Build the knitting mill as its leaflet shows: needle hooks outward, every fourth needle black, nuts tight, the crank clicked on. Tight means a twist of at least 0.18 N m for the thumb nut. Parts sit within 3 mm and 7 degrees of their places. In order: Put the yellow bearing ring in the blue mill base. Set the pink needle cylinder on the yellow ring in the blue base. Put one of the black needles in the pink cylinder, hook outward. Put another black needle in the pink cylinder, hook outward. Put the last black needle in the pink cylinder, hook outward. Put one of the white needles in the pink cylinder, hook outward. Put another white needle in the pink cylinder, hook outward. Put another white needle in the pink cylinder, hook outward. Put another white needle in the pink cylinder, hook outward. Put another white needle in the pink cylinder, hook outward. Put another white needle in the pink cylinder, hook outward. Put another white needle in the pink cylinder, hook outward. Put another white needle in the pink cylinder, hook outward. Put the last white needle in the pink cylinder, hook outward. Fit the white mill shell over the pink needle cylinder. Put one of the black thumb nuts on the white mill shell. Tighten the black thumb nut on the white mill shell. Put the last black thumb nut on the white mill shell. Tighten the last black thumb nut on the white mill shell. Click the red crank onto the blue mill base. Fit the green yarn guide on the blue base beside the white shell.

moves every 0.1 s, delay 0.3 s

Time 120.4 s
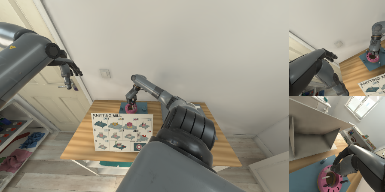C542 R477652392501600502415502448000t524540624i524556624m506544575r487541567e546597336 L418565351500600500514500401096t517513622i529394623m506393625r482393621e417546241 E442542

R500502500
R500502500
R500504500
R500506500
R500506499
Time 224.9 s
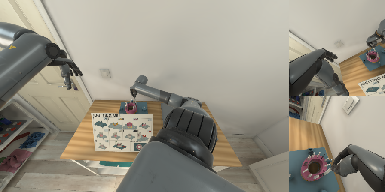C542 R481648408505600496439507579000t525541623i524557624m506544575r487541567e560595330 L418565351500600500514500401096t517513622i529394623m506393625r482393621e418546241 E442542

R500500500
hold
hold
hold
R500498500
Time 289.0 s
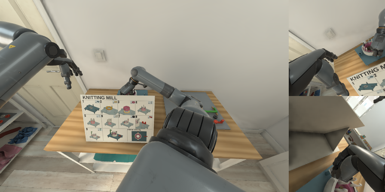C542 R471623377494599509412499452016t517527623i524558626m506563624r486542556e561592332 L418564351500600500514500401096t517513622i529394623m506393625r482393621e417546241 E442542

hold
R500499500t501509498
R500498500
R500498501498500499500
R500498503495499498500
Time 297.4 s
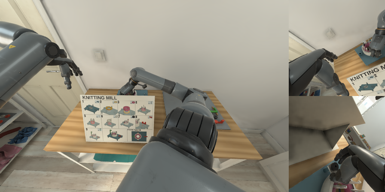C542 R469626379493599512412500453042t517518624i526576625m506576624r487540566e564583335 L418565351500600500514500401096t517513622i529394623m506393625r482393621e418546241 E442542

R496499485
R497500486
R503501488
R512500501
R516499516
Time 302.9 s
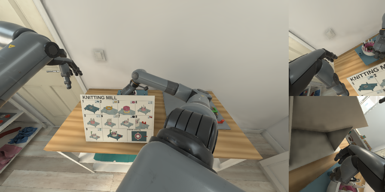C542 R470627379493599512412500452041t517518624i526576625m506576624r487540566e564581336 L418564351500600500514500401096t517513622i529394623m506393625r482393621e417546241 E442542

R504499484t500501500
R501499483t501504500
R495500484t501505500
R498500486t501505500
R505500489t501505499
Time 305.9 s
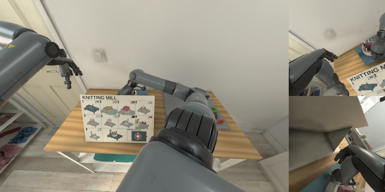C542 R468627373493599512412500452044t517516624i526576625m506576624r487540566e566581335 L418564351500600500514500401096t517513622i529394623m506393625r482393621e417546241 E442542

R515499518t500499500
R503500526
R489500526
R486500511
R490500495
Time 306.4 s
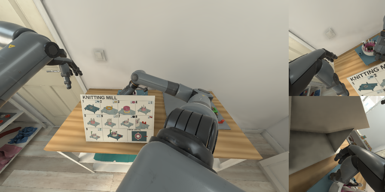C542 R472627375493599512412500452041t517518624i526576625m506576624r487540566e567581334 L418564351500600500514500401096t517513622i529394623m506393625r482393621e417546241 E442542

R499499486
R504499483
R501500483t501504500e508497496
R495500484t501505500
R498500486
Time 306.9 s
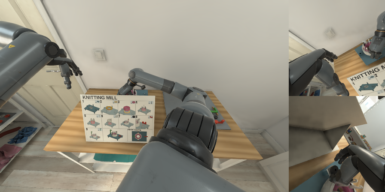C542 R469627375493599512412500452045t516514624i526576625m506576624r487540566e565582335 L418564351500600500514500401096t517513622i529394623m506393625r482393621e417546241 E442542

R505500490t501504499
R513500504t500501500
R515499518t500499500
R503500526
R489500525
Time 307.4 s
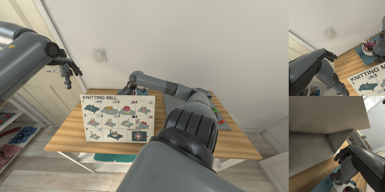C542 R470627370493599512412500452040t517519624i526576625m506576624r487540566e569581333 L418564351500600500514500401096t517513622i529394623m506393625r482393621e418546241 E442542

R486500511
R491500495
R499499487
R504499483
R500500483t501504500
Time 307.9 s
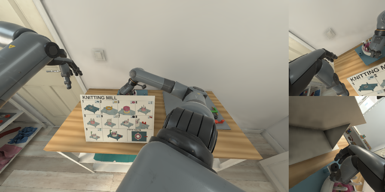C542 R469627379493599512412500452042t517517624i526576625m506576624r487540566e564581336 L418564351500600500514500401096t517513622i529394623m506393625r482393621e418546241 E442542

R495500484
R498500486t501504500
R505500490t501504499
R513500504t500501500
R515499519
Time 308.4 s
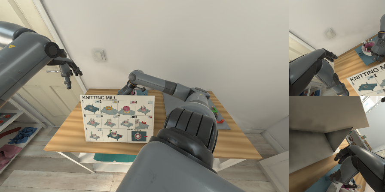C542 R468627371493599512412500452043t517516624i526576625m506576624r487540566e567581334 L418564351500600500514500401096t517513622i529394623m506393625r482393621e417546241 E442542

R503500526t499498500
R490500526
R490500516
R496499505
R500499500
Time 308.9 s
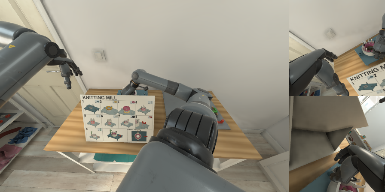C542 R471627378493599512412500452042t517518624i526576625m506576624r487540566e564581336 L418564351500600500514500401096t517513622i529394623m506393625r482393621e417546241 E442542

hold
hold
hold
hold
hold
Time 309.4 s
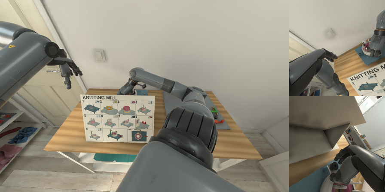C542 R469627380493599512412500452042t517517624i526576625m506576624r487540566e563581337 L418564351500600500514500401096t517513622i529394623m506393625r482393621e417546241 E442542

hold
R497499495e501496501
R494498490
R498498487
R503499485t501501500
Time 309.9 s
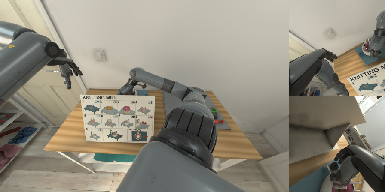C542 R469627380493599512412500452042t517517624i526576625m506576624r487540566e563581337 L418564351500600500514500401096t517513622i529394623m506393625r482393621e417546241 E442542

R500500484t502504500
R496499484
R498500485t501505500
R505500490t500504500
R513500504t500501500
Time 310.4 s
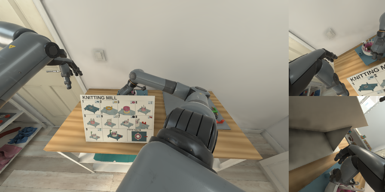C542 R468627373493599512412500452045t517515624i526576625m506576624r487540566e566580335 L418564351500600500514500401096t517513622i529394623m506393625r482393621e417546241 E442542

R515500518t499499500
R503500526
R489500526
R486500512
R490500495
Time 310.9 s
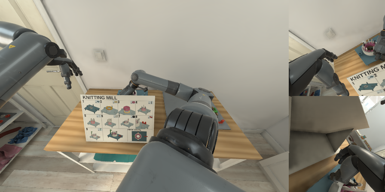C542 R473627375493599512412500452041t517518624i526576625m506576624r487540566e567581334 L418564351500600500514500401096t517513622i529394623m506393625r482393621e417546241 E442542

R499499486
R505499484t501501500
R501499483t502504500
R495499484t503505500
R498500486
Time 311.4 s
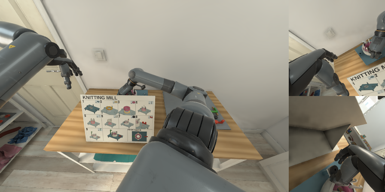C542 R469627375493599512412500452045t515514624i526576625m506576624r487540566e565581335 L418564351500600500514500401096t517513622i529394623m506393625r482393621e417546241 E442542

R505500489t501505499
R513500503t500501500
R514500518t499499500
R503500526e491496508
R490500526
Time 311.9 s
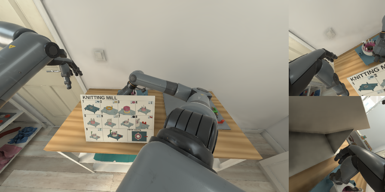C542 R470627370493599512412500452040t518519623i526576625m506576624r487540566e569581333 L418564351500600500514500401096t517513622i529394623m506393625r482393621e418546241 E442542

R486500512
R490499495
R499499486
R504499484
R500499483
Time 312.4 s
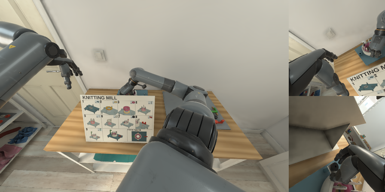C542 R469627379493599512412500452042t517518624i526576625m506576624r487540566e564580336 L418565351500600500514500401096t517513622i529394623m506393625r482393621e418546241 E442542

R495499484t502504500
R498500486t501505500
R505500490
R513500503t500502500
R515500518t500499500
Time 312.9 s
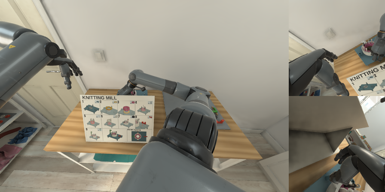C542 R468627371493599512412500452042t517517624i526576625m506576624r487540566e567580334 L418564351500600500514500401096t517513622i529394623m506393625r482393621e417546241 E442542

R503500526
R490500526
R489500516
R496500505
hold
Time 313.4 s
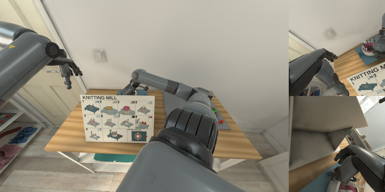C542 R470627379493599512412499452042t517518624i526576625m506576624r487540566e564580336 L418564351500600500514500401096t517513622i529394623m506393625r482393621e417546241 E442542

hold
hold
hold
hold
hold
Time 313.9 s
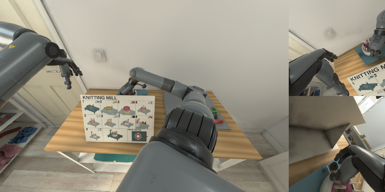C542 R469627380493599512412500452042t517518624i526576625m506576624r487540566e563580337 L418564351500600500514500401096t517513622i529394623m506393625r482393621e417546241 E442542

hold
R496500495
R493500490
R498500486501501500500
R503500485
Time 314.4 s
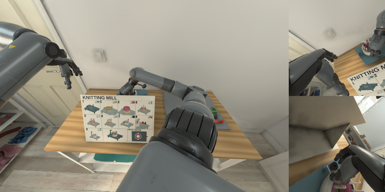C542 R469627380493599512412500452042t517518624i526576625m506576624r487540566e563580337 L418564351500600500514500401096t517513622i529394623m506393625r482393621e417546241 E442542

R500500484500500500500
R496500484t501505499e504497499
R498500485
R505500490t500505499
R512500504t500501500
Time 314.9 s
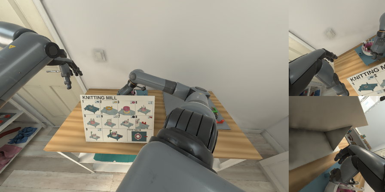C542 R468627373494599513412500453045t517514624i526576625m506576624r487540566e566580335 L418564351500600500514500401096t517513622i529394623m506393625r482393621e417546241 E442542

R515500518t500499501
R504499526
R490499526
R489500517
hold
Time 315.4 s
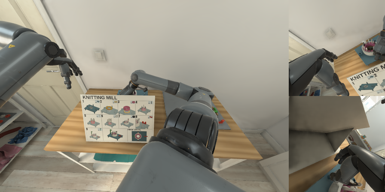C542 R472627375493599513412500453041t517518624i526576625m506576624r487540566e567579335 L418564351500600500514500401096t517513622i529394623m506393625r482393621e417546241 E442542

hold
hold
hold
hold
hold
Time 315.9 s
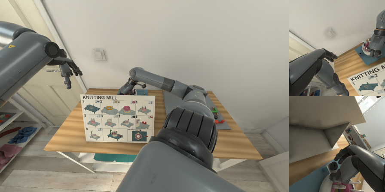C542 R469627381494599513412500453042t517518624i526576625m506576624r487540566e563580337 L418564351500600500514500401096t517513622i529394623m506393625r482393621e417546241 E442542

hold
hold
R506499495t500504500i500497500m500498501
R510499492499498500500t500506499m500499500
R508499493499489500500t501519496i499490498m500492498r500500498
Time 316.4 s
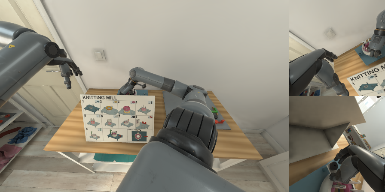C542 R469627381494599513412500453042t517518624i526576625m506576624r487540566e564579337 L418564351500600500514500401096t517513622i529394623m506393625r482393621e417546241 E442542

R503500497500479500500t500502500i500499500m500499500r500500501
R500501500500474500500t501512498i499493499m500493499r500500499
R500501500500475500500t499492502i500502501m500501501r500500501
R500500500500485500500
R500499499t499491501m500502501
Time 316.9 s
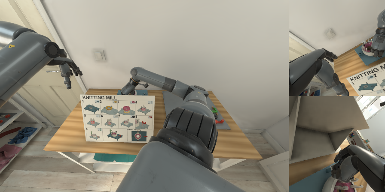C542 R472627378491599511424500435026t518528623i526570624m506571624r487540566e561580339 L418564351500600500514500401096t517513622i529394623m506393625r482393621e417546241 E442542

Rt499496500
R500499499500500500500t500499500
R500500500
Rt500501500
hold
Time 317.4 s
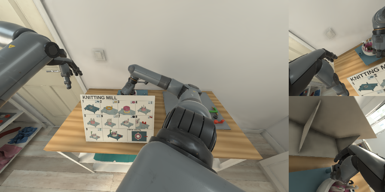C542 R472626378489599509437500422033t517521624i526571625m506571625r487540566e558580340 L418564351500600500514500401096t517513622i529394623m506393625r482393621e417546241 E442542

hold
R500500500
R500501500
hold
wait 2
Rt500506500i499494500m500495500
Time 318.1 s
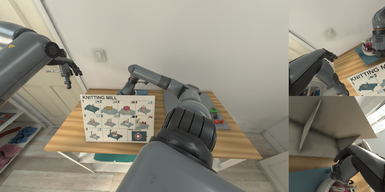C542 R472627378489599509437500422032t517522624i526571625m506571625r487540566e558580340 L418564351500600500514500401096t517513622i529394623m506393625r482393621e417546241 E442542

hold
Rt500506500i499494500m500495500
Rt500505500i499494500m500495500
Rt500500499i499494500m500499500
Ri499493499
Rt500508498i500496499m500496498
Rt502520495i499492497m500490496r500500498
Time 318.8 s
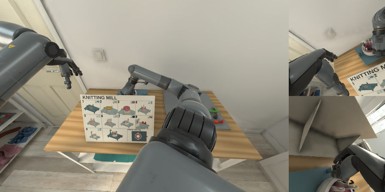C542 R472627378489599509437500422021t517528624i525563625m506566625r487540566e558580340 L418564351500600500514500401096t517513622i529394623m506393625r482393621e417546241 E442542

Rt503527492i499489496m500487495r500500497
Ri499489496m500487495
Rt502523492r500500497
Ri499489496m500486495r500500497
R500499500500503500500
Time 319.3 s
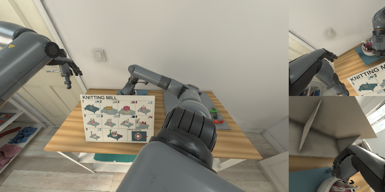C542 R472627378489599509437500422015t517531623i525560625m506566625r487541564e558580340 L418564351500600500514500401096t517513622i529394623m506393625r482393621e417546241 E442542

R500499500500508500500r500500497
R499499500500511500500
R499499500500512500500t502524491i499488496m500485494r500501497e510496496
R499499500500513500500t503527489i499487495m500484493
R499499500500513500500t504530487i499485494m500482492r500501498
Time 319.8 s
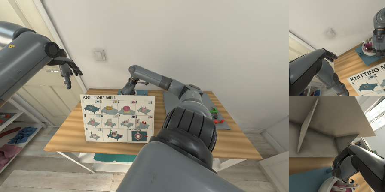C542 R472627378490599510430500429015t517531623i525560625m506566625r487541560e561580339 L418564351500600500514500401096t517513622i529394623m506393625r482393621e417546241 E442542

R499499501500512500500t504531487r500501499
R499499501500512500500r500501499
R499499501500513500500r500501499
R499499501501513501500
R499499502501513501500
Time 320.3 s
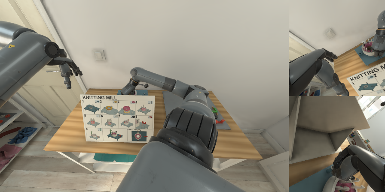C542 R472627378493599511415500447014t517532623i525559624m506566625r487542557e566579336 L418564351500600500514500401096t517513622i529394623m506393625r482393621e417546241 E442542

R499499502500513500500
R499499502500513500500
R499499502501513500500
R500499503501510500500
hold
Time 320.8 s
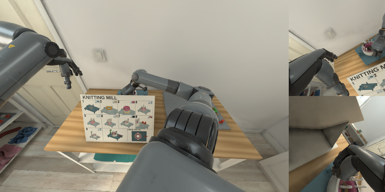C542 R472627377495599512405500468014t516532623i525559624m506566625r486543556e570579334 L418564351500600500514500401096t517513622i529394623m506393625r482393621e417546241 E442542

Rm500480491
R500499504
hold
R500500501500500500500
hold
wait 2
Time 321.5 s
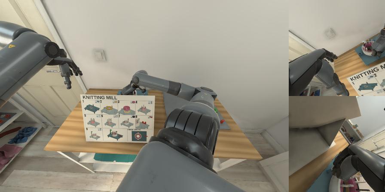C542 R472627377496599513403500476013t516532623i524558624m506566625r486543556e571578332 L418564351500600500514500401096t517513622i529394623m506393625r482393621e417546241 E442542

R500500500500500500500
hold
hold
hold
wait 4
R500499502501497500500t505525490i499491496m500484493
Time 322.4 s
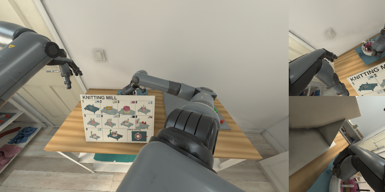C542 R472627377496599512403499476013t516532623i524557624m506566625r486543556e571579332 L418564351500600500514500401096t517513622i529394623m506393625r482393621e417546241 E442542

R501499504501493500500t502510498i500496499m500494498
R501499504501489500500t500499500i500501500m500501500
R501499503501486500500m500501500
R501500503501479500500t499498500i500501500m500501500
R501500503500472500500t499498500m500502500
R500500502500469500500t499495499i500505499m500504499r500500501
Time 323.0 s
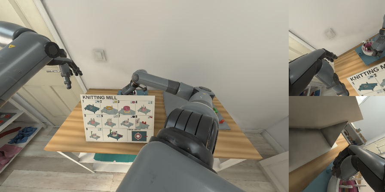C542 R472627378494599513408500461017t517530624i525560624m506568625r486543556e569579334 L418564351500600500514500401096t517513622i529394623m506393625r482393621e417546241 E442542

R500500501500470500500t499492499i501510499m500507499r500499505
R500500500500480500500t500493500i501511499m500504499
Rt500496501i501506501m500499500r500499505
R501499499t501500501r500499505
Rr500499505
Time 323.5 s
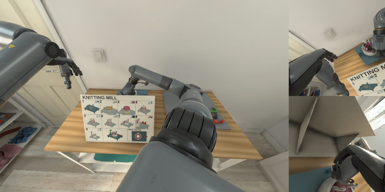C542 R472627378489599509437500423033t516523623i526570624m506574625r487542560e559579340 L418564351500600500514500401096t517513622i529394623m506393625r482393621e418546241 E442542

Ri500499500
hold
hold
hold
Rt500506500i500495500m500495500
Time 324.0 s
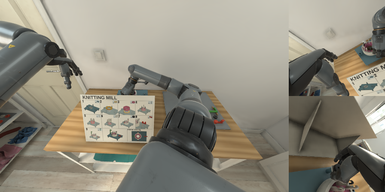C542 R472627378489599509437500422032t517522624i526571625m506571625r487541566e559579340 L418564351500600500514500401096t517513622i529394623m506393625r482393621e417546241 E442542

hold
Ri500495500m500495500
Rt500505500i500495500m500495500
Rt500505500i500495500m500495500
Rt500500499i500495500m500500499
Rt500499499i499495500m500500499
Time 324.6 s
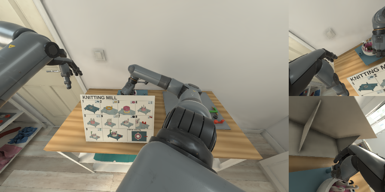C542 R472627378489599509437500422022t517528624i525566625m506566625r487541566e559579340 L418564351500600500514500401096t517513622i529394623m506393625r482393621e417546241 E442542

Ri499494500
Rt500509498i500497499m500495499
Rt502522494i499492496m500490496r500500498
Rt503528491i499489495m500487495r500500497
Rt503524492m500488496
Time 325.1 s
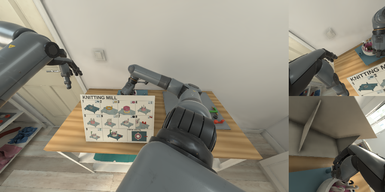C542 R472627378489599509437500422017t517529623i525560625m506565625r487541566e559579340 L418564351500600500514500401096t517513622i529394623m506393625r482393621e417546241 E442542

Rt502524492m500488495r500500497
Rt502524491m500487495r500500497
R500500500500503500500t503525491
R499500500500508500500i499488495r500500497
R499500500500511500500t503526490m500486494
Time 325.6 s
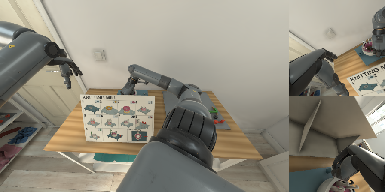C542 R472627378489599509437500422015t517531623i525560624m506565625r487541562e559579340 L418564351500600500514500401096t517513622i529394623m506393625r482393621e417546241 E442542

R499500500500512500500t503528489i499487495r500501497
R499500500500513500500t504531487i499485494m500484493
R500500500500513500500r500501498
R500500500500512500500t504531486m500483492r500501499
R499500501500512500500r500501499e509496496
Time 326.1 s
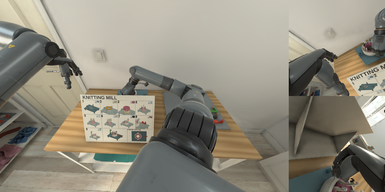C542 R472627378491599511422500438015t517531623i525560624m506565625r487542558e563579338 L418564351500600500514500401096t517513622i529394623m506393625r482393621e417546241 E442542

R499500501500513500500
R500500501500513500500
R500500501500512500500
R499500501500512500500
R499500501500513500500
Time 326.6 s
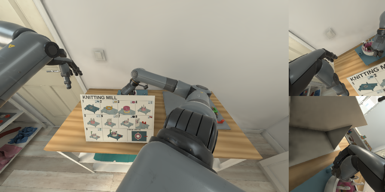C542 R472627378494599512411500455014t517532623i525560624m506565625r486543556e568578335 L418564351500600500514500401096t517513622i529394623m506393625r482393621e417546241 E442542

R500500501500513500500
R500500501501510500500
hold
hold
hold
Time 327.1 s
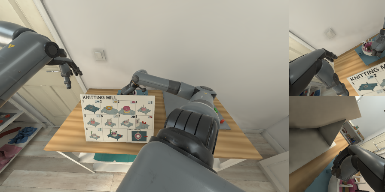C542 R472627378496599513403500476014t517532623i525560624m506565625r486543556e571578333 L418564351500600500514500401096t517513622i529394623m506393625r482393621e417546241 E442542

Rt501516495i499492497m500491496
Rt500499500i500499500m500499500
R501500502i500501500m500501500
Rt500499500i500501500m500501500
Rt500499500i500502500m500502500
Rt500498500i500502500m500502500
Rt500491500i501510500m500508500r500499504
